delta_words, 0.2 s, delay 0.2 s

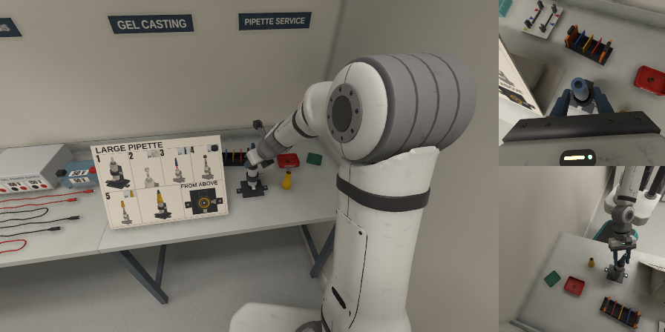R 13 511 582, -33 82 48, 82 0 57, 45. Camera 670, 0 67 74, 100 0 0

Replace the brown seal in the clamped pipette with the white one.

R down 1 away 2 ccw 32
